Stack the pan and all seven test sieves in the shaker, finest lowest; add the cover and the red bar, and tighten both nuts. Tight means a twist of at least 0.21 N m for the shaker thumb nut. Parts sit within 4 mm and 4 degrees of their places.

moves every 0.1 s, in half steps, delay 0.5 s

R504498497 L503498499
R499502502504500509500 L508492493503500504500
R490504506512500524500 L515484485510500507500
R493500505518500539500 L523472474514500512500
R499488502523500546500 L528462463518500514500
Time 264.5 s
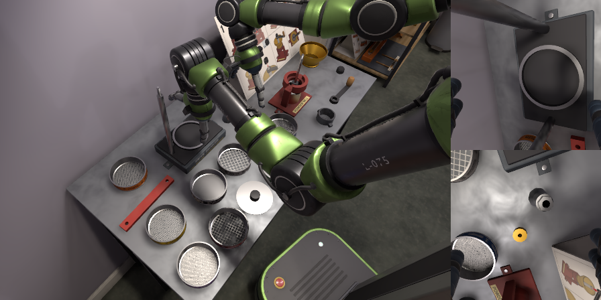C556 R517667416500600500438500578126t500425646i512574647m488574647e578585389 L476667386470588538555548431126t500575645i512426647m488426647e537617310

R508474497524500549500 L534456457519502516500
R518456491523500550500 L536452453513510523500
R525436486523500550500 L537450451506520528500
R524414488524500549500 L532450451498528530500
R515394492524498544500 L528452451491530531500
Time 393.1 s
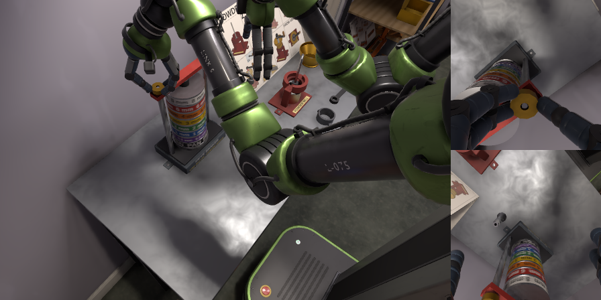C556 R517615392500600500519500402126t500425646i512574647m488574646e584617366 L463624372500600500401500489019t500519643i512485645m488482646e523611312

L502498496503576504500t500477490i500520492m500520491
Lt500474488i500524490m500521490
L497498492502516501500t500474487i500525489m500518491
Lt500473487i500526488m500517491
L496498491500502500500m500517492
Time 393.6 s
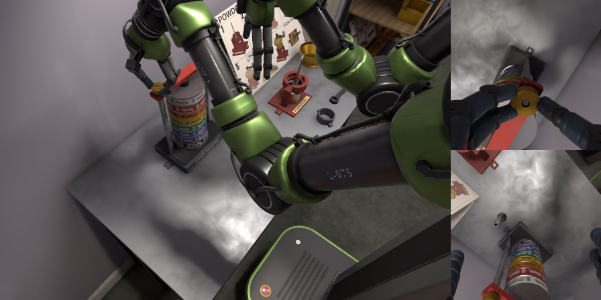C556 R517615392500600500519500402126t500425646i512574647m488574646e585617366 L463624373501600499407501537018t500519643i512483646m488486646e523613308

Lt500480491i500521492m500513494
L497498492t500493498i500507498m500505498
L498496495t500501500i500499500m500499500
Lt500502500i500498500m500498500
L499494493500500500500t500500499i500501500m500500499
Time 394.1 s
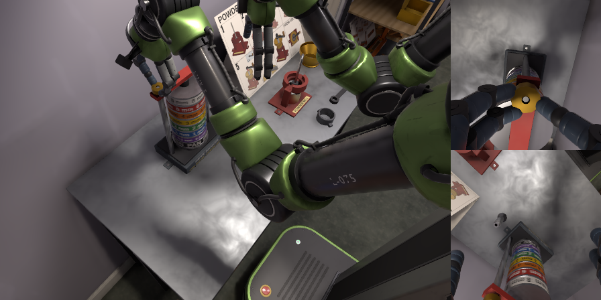C556 R517615393500600500519500402126t500425646i512574647m488574646e585617366 L463624374500600500420500560016t500519643i512482646m488490645e524614305

L499476493500494500500t500501500i500500499m500500499
L498456490500488500500t500506501i500494500m500492500
L496444473500482500500t500519502i500483500m500476500
L493450449500478500500t500526501i500476500m500467500
L490470420500476500500t500529501i500473500m500467500
L486488398500476500500t500529500i500472500m500470500
L485500386498476499500t500529500i500474500m500477500
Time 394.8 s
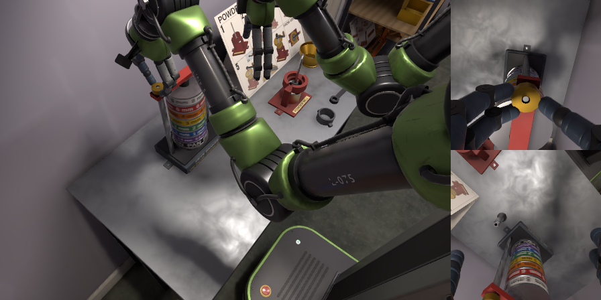C556 R517615392500600500519500402126t500425646i512574647m488574646e585617366 L463623373500600500419500559021t500522643i512480646m488487646e523614306

L483504385498476499500t500518501i500480501m500480501
L486504405498480499500t500512500i500487500
L489502429499486502500i500491500m500489500
L494500459499492502500
hold
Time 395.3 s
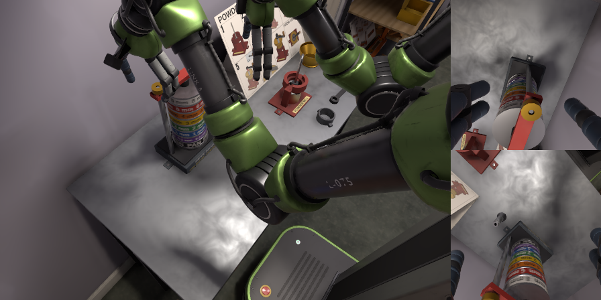C556 R517615392500600500519500402126t500425646i512574647m488574646e584617366 L461615363500600501412500547078t500549645i512455647m488454646e522614304

hold
hold
hold
hold
hold
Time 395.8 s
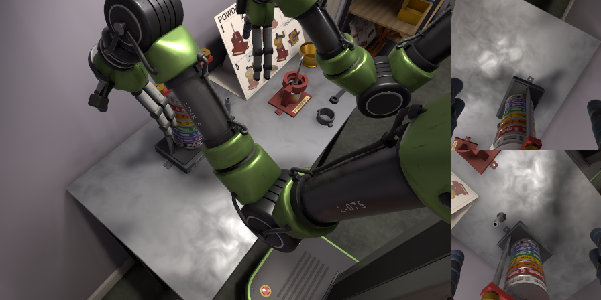C556 R517615392500600500519500402126t500425646i512574647m488574646e584617366 L457615342500600501405500533126t500575646i512427647m488426647e524617295

hold
hold
hold
hold
hold
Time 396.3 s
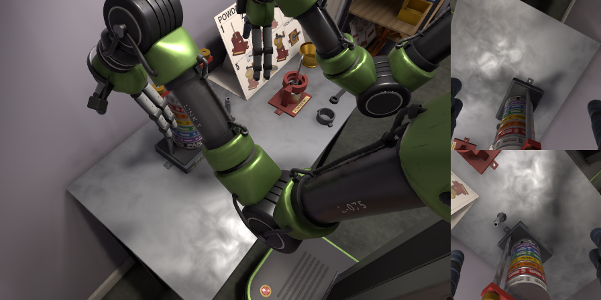C556 R517615392500600500519500402126t500425646i512574647m488574646e584617366 L457615341500600500405500532126t500575646i512426647m488425647e524617295

hold
hold
hold
hold
hold
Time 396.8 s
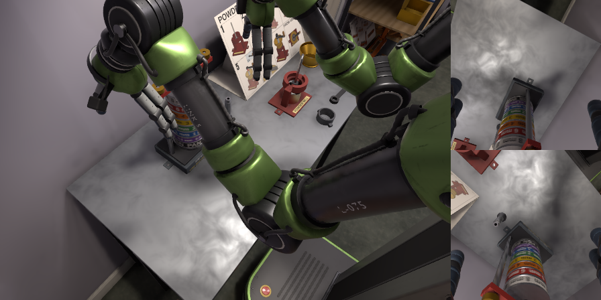C556 R517615392500600500519500402126t500425646i512574647m488574646e584617366 L457615341500600500405500532126t500575646i512426647m488425647e524617295

done
